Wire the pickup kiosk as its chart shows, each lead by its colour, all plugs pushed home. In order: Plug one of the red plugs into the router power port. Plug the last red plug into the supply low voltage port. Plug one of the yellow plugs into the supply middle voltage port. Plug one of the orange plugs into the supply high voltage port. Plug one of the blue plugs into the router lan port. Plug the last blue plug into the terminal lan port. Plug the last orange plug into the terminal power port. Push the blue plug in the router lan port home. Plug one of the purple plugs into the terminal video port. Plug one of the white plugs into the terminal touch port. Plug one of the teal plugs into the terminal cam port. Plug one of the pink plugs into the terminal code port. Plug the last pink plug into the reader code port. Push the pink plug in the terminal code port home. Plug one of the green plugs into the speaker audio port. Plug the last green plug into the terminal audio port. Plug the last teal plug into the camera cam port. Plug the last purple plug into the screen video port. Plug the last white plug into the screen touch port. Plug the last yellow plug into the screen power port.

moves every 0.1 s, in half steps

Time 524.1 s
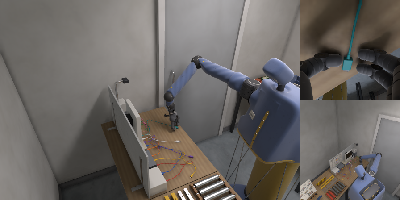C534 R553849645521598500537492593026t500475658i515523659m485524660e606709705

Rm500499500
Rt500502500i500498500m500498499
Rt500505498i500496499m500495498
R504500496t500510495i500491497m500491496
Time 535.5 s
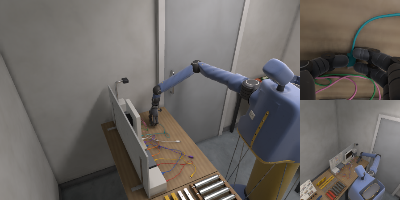C534 R497847656485598485541492409008t500486658i515514661m485518663e605719704

Rt500495500i500506500m500505500
Rt500491500i500509499m500506498
Rt500493501i500507499m500503498
Ri500504499m500501498
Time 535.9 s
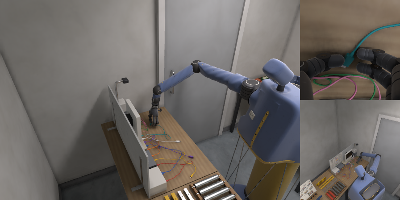C534 R497847656485598485541492409022t500478658i515522661m485524662e605719705

hold
Rt500499500
R504500498m500500499
R504502498
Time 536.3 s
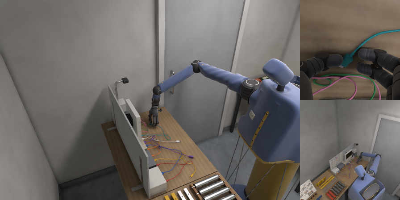C534 R497847656485598485541492409026t500475659i515524660m485524661e605720705

R504502498501500499500
R504500498
R503500497
R503500497
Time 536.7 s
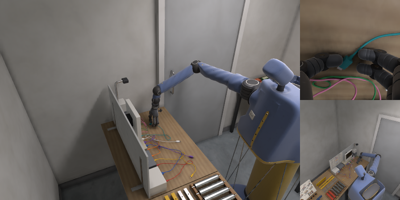C534 R498849656486598485541492409026t500475659i515524660m485524660e605720704

R503500497
hold
hold
hold
